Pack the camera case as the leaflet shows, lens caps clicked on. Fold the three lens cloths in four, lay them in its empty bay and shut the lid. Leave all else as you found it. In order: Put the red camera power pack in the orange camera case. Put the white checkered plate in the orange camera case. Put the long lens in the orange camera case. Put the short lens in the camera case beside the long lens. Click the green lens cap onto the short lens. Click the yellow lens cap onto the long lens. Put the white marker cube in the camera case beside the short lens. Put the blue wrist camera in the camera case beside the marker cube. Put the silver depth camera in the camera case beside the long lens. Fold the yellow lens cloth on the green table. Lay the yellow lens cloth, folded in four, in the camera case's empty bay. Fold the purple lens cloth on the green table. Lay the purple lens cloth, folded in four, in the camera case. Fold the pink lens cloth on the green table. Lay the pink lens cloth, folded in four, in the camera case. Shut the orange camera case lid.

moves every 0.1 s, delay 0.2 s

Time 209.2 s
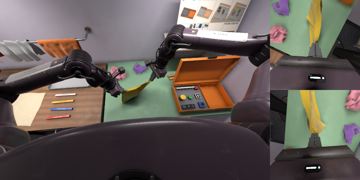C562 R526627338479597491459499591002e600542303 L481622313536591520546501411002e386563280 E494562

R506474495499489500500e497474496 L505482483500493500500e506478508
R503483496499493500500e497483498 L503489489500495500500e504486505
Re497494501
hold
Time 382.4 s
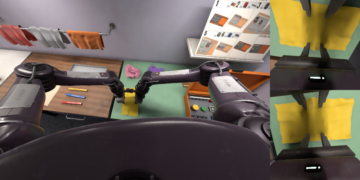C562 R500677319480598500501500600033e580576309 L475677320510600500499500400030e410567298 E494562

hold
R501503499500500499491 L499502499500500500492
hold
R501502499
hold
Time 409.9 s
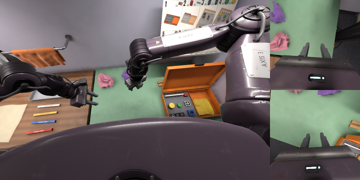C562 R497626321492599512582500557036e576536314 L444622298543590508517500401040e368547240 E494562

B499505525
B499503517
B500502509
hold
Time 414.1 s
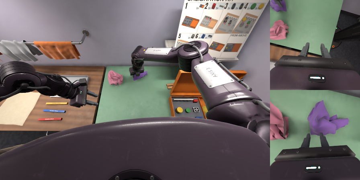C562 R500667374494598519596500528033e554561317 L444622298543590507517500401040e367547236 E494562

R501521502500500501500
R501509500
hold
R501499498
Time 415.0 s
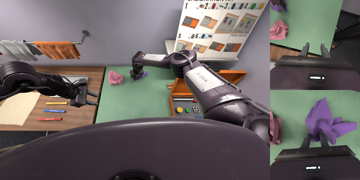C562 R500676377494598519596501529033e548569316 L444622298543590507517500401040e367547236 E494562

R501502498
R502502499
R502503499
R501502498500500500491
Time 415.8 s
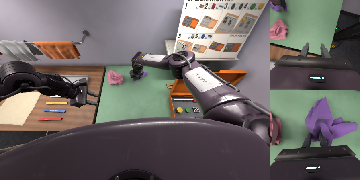C562 R501677377494598519596500529023e547570316 L444622298543590507517500401040e367547237 E494562

hold
R501502498500500501496
hold
hold
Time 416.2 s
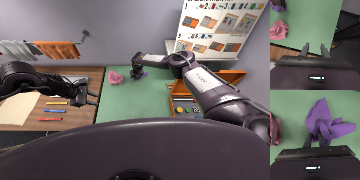C562 R501677377495598519596500529023e547570316 L444622298543590507517500401040e367547237 E494562

hold
hold
hold
R501503498499499500492
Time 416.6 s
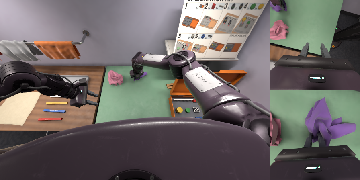C562 R501677377494598520596500529019e547570316 L444622298543590508517500401040e367547237 E494562

hold
R500502497
hold
R501502498500500501496
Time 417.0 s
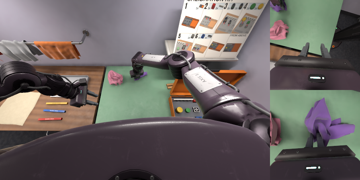C562 R501677377494598519596500530012e547570316 L444622298543590508517500401040e367547237 E494562

hold
hold
hold
R501502498500500500495
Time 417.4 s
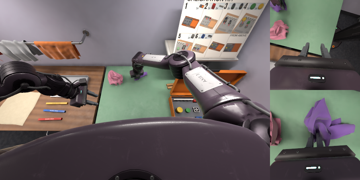C562 R501677377494598519596500530009e547570316 L444622298543590507517500401040e367547237 E494562

R501502498500500500495
hold
hold
R501503498
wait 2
R501502498
hold
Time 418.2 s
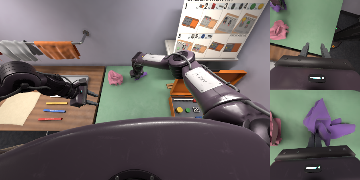C562 R500677377494598519596500530003e547570316 L444622298543590508517500401040e367547237 E494562

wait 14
R501503498
hold
R501502498
hold
hold
hold
hold
hold
hold
hold
hold
hold
hold
hold
hold
R501503498
hold
R501502498
hold
hold
hold
hold
hold
hold
hold
hold
R501503498
hold
hold
hold
hold
hold
R501500499
R501499498
R502493496
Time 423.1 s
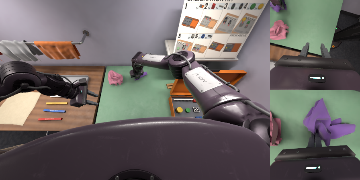C562 R500677377494598519596500530003e547570316 L444622298543590508517500401040e367547237 E494562

R502486494
R501483494
R501483494
R501483494
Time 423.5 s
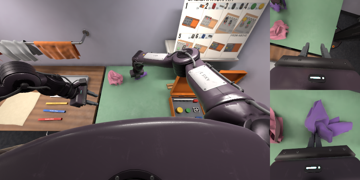C562 R501674375494598519596500530003e550567316 L444622298543590507517500401040e367547236 E494562

R501484495
R501490497
hold
R501499499
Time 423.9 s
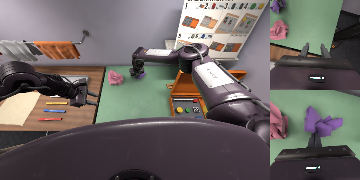C562 R501667373494598519596500530003e555563317 L444622298543590508517500401040e367547236 E494562

hold
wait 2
R502482495499500500500
R503464491499499500500e511477504 L502500500500500499500
R504457490499499499500 L506501503502498496500
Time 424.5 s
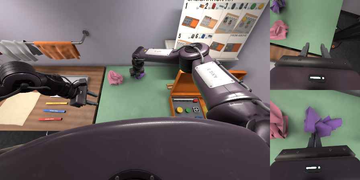C562 R501666373494598519596500530003e555563317 L444622298543590507517500401040e367547236 E494562

R505458489498499499500 L511504507503497492500
R504458489498499499500 L512505510503496489500
R503458490498499499500 L512505511504496489500
R503458491498499499500 L512505510504496489500
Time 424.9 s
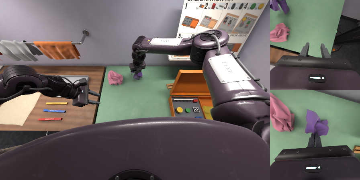C562 R502648369494598517595500531003e561552318 L447623301550586511520501402040e367548235 E494562

R504459489498499500500e507477498 L512504510504496489500
R504462482498498500500e508476497 L512504510504496489500
R503465474497498499500e507471495 L512504510504495489500
R503466471497498499500e504465493 L512504509503495489500
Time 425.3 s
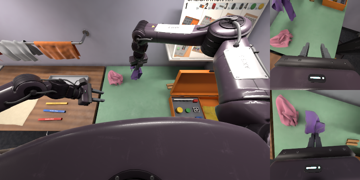C562 R503630365495599514595500533003e567543317 L452625306563576519526503403040e367549233 E494562

R503466471497498499500e504468492 L512504509503496489500
R503467471497498499500e503470491 L512504510504496489500
R502468471497498499500e502466488 L512504511504496489500
R503467471497498499500e502468487 L511504510504496489500
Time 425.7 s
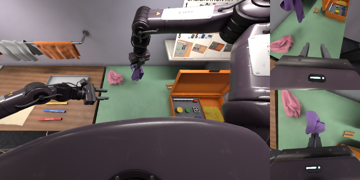C562 R504615353496599510593500536003e571529315 L457628311573563526533502405040e367551234 E494562

R503466471497499499500e502471486 L511504509504496489500
R503467471497499499500e502472485 L512503509503496489500
R503469473497498499500e501474484 L511503509503496490500
R502481483e499484490 L507502505502497494500
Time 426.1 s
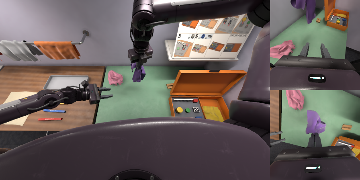C562 R504601340497600507593500538003e573515308 L461630315581548534538501408040e368553239 E494562

L502500501501499498500
hold
hold
R501499499
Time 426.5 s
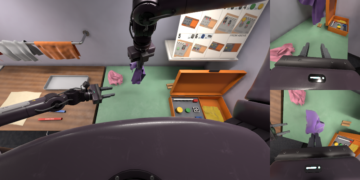C562 R505594335498600504592500539003e574507304 L463630318583541538541500409040e368555243 E494562

hold
hold
hold
hold
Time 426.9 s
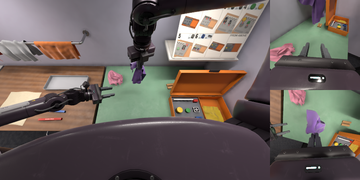C562 R505594335498600504592500539003e574507304 L463630318583541538541500409040e368555243 E494562

hold
hold
L502500500
L502500502
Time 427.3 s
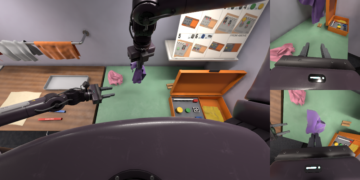C562 R505594335498600504592500539003e574507304 L463630318583541538541500409040e368555243 E494562

hold
hold
hold
hold
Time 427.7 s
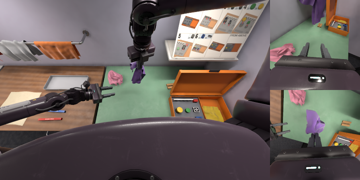C562 R505594335498600504592500539003e573507304 L464631318583541538541500409040e368555244 E494562

hold
hold
hold
hold
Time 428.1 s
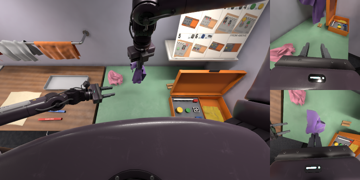C562 R505594335498600504592500539003e573507304 L464631318583541538541500409040e368555244 E494562

hold
R495559526
R492600544e467551535
R500527511e491512508
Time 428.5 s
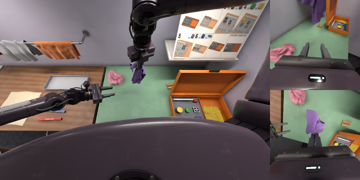C562 R504596337497600505592500539003e573507304 L464631319583541538541500409040e368555244 E494562

R507434472e521466478
R504480488e506492495
R498562521e477536522
R500518507e492510507
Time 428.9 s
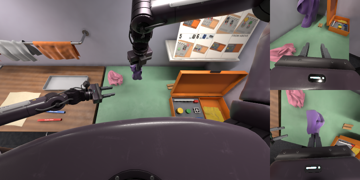C562 R504601338497600505592501539003e571512306 L464631318583541537541500409040e369555242 E494562

R506427472e522462475 L499502507
R508423466e522462473
R507469479
hold
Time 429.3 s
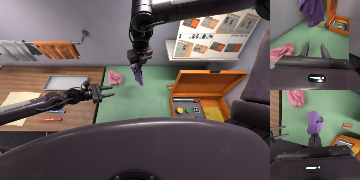C562 R504597336498600505592500539003e572511305 L464631318583541537541500409040e369555242 E494562

hold
hold
hold
hold
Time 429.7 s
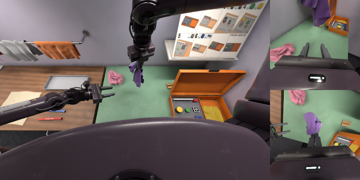C562 R505594335498600504592500539003e573507304 L463631319583541538541500409040e368555244 E494562

hold
hold
hold
hold
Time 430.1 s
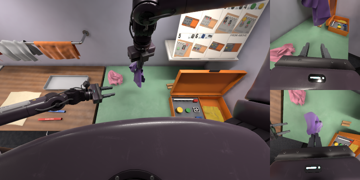C562 R505594335498600504592500539003e574507304 L464630318583541538541500409040e368555244 E494562

hold
hold
R501499498
hold
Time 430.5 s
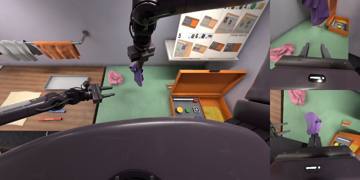C562 R505594335498600504592500539003e573507303 L464631318583541538541500409040e368555243 E494562

hold
hold
hold
hold
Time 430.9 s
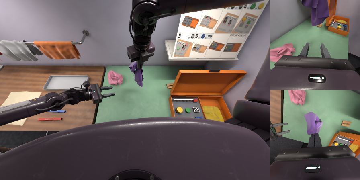C562 R505594335498600504592500539003e573507304 L464630318583541538541500409040e368555244 E494562

hold
hold
hold
hold
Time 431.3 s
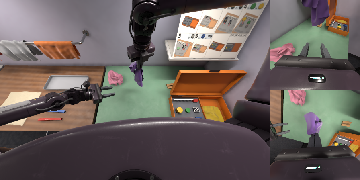C562 R505594335498600504592500539003e573507304 L464631318583541538541500409040e368555244 E494562

hold
hold
hold
hold
hold
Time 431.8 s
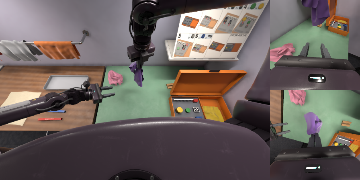C562 R505594335498600504592500539003e573507304 L464631318583541538541500409040e368555244 E494562

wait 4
R501509501 L507494505503498494524
R501519503 L512489510506496488500
R502523504 L514487512507496486500
R501522504501500500500 L514487513507495486500
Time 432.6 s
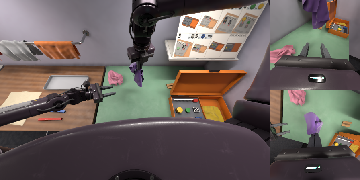C562 R504597336498600504592500539003e573508305 L465629320585535540543500410040e368555245 E494562

R501522503 L514487512507495486500
R501520502 L512487510507496487500
R501512501 L507492505505497492500
L503497501502499497500
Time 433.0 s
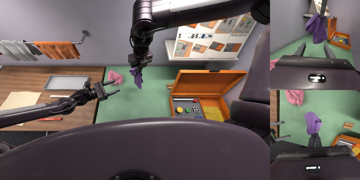C562 R505607337498600505592500539003e572513308 L471624326587512549549500413064e371561251 E494562

L501499499
hold
hold
hold
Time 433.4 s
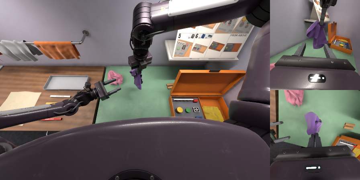C562 R504609338498600505592500539003e571515309 L472622327586506550550500413064e372564253 E494562

hold
hold
hold
hold
hold
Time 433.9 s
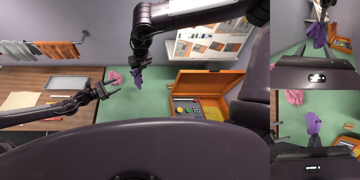C562 R504609338498600505592500539003e571515309 L472622327586507550550500414064e372564253 E494562

hold
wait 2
R502495502500502500500 L510498505504497495462e508511516
R503490505500505500500 L519496512508494491500
R504489507500506500500 L523496514509493489500
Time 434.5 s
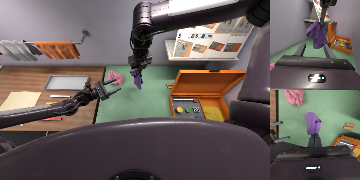C562 R504609338498600505592500539003e572515309 L472622327586505551551500414064e372564253 E494562

R504489506500507500500 L522495514509493489500
R504489506500507500500e498495498 L521495513509493489500
R503489505500506500500e498495498 L520495512509493489500
R503489505500506500500e498496498 L520496512509493488500
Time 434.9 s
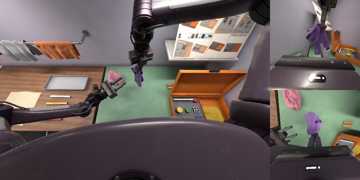C562 R505604341499600505596500529003e572513308 L481621334580484558559502419027e379576263 E494562

R503489506500506500500 L520496512508492488500
R504489506500506500500 L520496512508492489500
R503489505500506500500 L518496511508493490500
R502493503500504500500 L512497506505496494500
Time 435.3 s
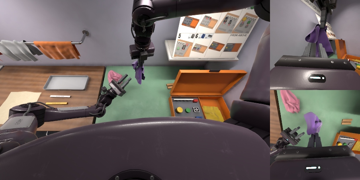C562 R506599344499600505598500521003e571511307 L490619340568463563568501427026e393592268 E494562

hold
hold
L499499499500500500500
hold
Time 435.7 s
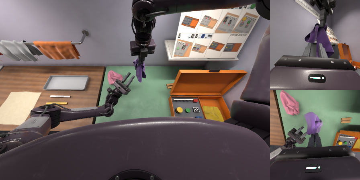C562 R507597345499600505599500516003e571510306 L494618342562454564571500430026e402600269 E494562

hold
L501500499
hold
hold
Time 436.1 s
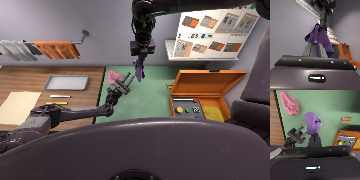C562 R507597345499600505599500516003e571510306 L494618342562454564571500430026e402600269 E494562

hold
hold
hold
L500499498
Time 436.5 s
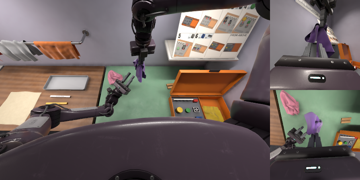C562 R507597345499600505599500516003e571510306 L494618342562454564571500430026e402600269 E494562

hold
hold
L500499499
hold
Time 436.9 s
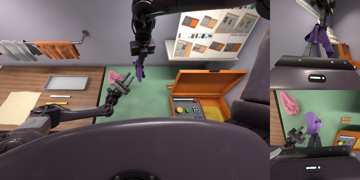C562 R507597345499600505599500516003e571510306 L493618342562454564571500430026e402600269 E494562

hold
hold
hold
hold
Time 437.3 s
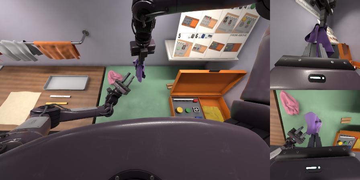C562 R507597345499600505599500516003e571510306 L493618342562454564571500430026e402600269 E494562

L501503504500500500490
L502507509
L502509511
L502508511
